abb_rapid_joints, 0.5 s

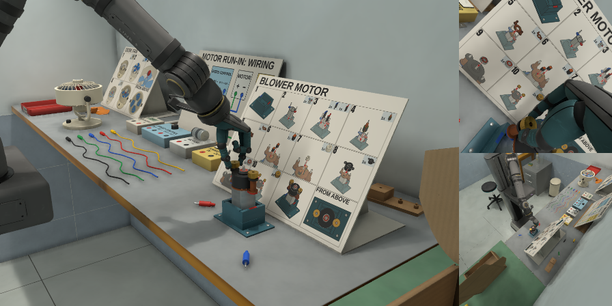R joints 23 28 -7 107 64 20 -83, 516 -181 123, 1 -1 -100, 100 -2 1, 8, tips 12 24 105, 13 53 106, 5 38 58. Torso joints 572. Base. Camera 18 -863 411, 55 78 -30, 81 -58 -1
MoveAbsJ [22.8,28.4,-6.5,107.2,64.2,20.4,-83.4], vmax, fine, tool0;
g_MoveTo 8.2;
Set_thumb [12.1,24.5,104.9];
Set_index [13.1,53.0,105.5];
Set_middle [5.4,37.6,58.2];
Set_torso [572.0];
Set_base [0.0,0.0,0.0];

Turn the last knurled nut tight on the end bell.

MoveAbsJ [22.7,28.4,-6.5,107.2,64.2,20.4,-83.3], vmax, fine, tool0;
g_MoveTo 10.5;
Set_thumb [1.6,24.5,104.8];
Set_index [23.7,54.7,105.2];
Set_middle [5.4,37.6,57.3];
Set_base [-0.1,0.0,0.0];
